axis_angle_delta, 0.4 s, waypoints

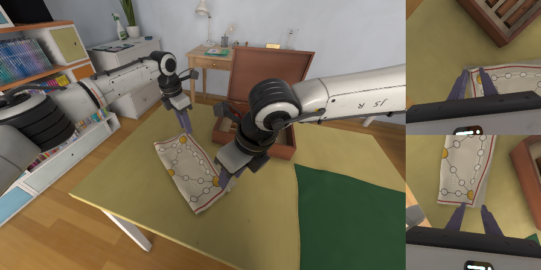R 390 -74 61, 14 11 -98, 60 -80 0, 44. L 633 67 45, 11 -17 -98, -82 -57 1, 35. Base. Head 0 42. Camera 154 0 434, 74 0 -67, 0 -100 0

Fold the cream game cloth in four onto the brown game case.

right position: 2.2 0.8 1.2; rotation: 0.11 0.00 0.99 13.6; gripper: 5.6
left position: -2.0 0.7 2.5; gripper: 5.6
base: 0.0 0.0 0.0
head: 0.0 -0.4
